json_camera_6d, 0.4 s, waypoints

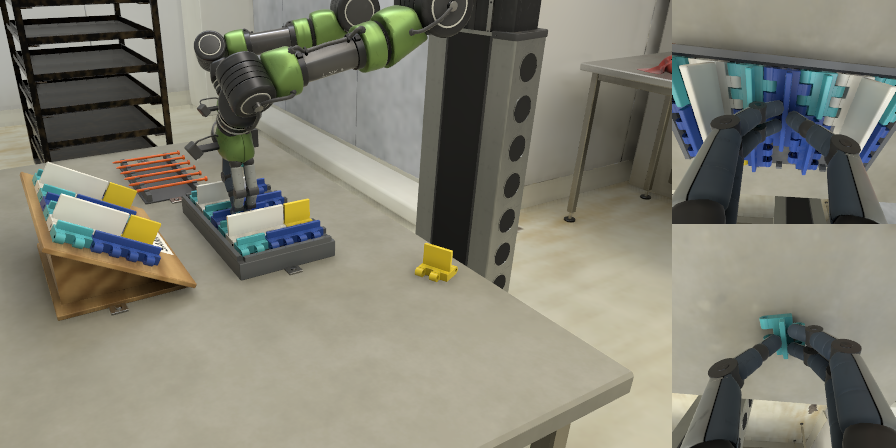R -237 -168 1420, -1 90 43, -69 -32 65, 6, tips 0 -11 145, 12 13 146, -12 10 146. L -172 -34 1060, 0 91 42, -50 -36 78, 2, tips 0 11 144, 12 -9 146, -12 -9 146. Base. Camera 482, 1 -91 -42
{"right": {"position": [-0.237, -0.168, 1.420], "rotation": [-0.727, 0.290, -0.622, -0.687, -0.318, 0.654], "gripper": 0.006, "thumb": [0.000, -0.011, 0.145], "index": [0.012, 0.013, 0.146], "middle": [-0.012, 0.010, 0.146]}, "left": {"position": [-0.172, -0.034, 1.060], "rotation": [-0.863, 0.213, -0.457, -0.505, -0.364, 0.783], "gripper": 0.002, "thumb": [0.000, 0.011, 0.144], "index": [0.012, -0.009, 0.146], "middle": [-0.012, -0.009, 0.146]}, "base": [0.000, 0.000, 0.000]}

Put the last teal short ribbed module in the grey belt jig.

{"right": {"position": [-0.236, -0.167, 1.421], "rotation": [-0.727, 0.292, -0.622, -0.687, -0.318, 0.654], "gripper": 0.000, "thumb": [0.000, -0.006, 0.143], "index": [0.012, 0.008, 0.145], "middle": [-0.012, 0.006, 0.145]}, "left": {"position": [-0.172, -0.031, 1.061], "rotation": [-0.863, 0.213, -0.457, -0.504, -0.364, 0.783], "gripper": 0.000, "thumb": [0.000, 0.006, 0.142], "index": [0.012, -0.004, 0.144], "middle": [-0.012, -0.004, 0.144]}, "base": [0.000, 0.000, 0.000]}
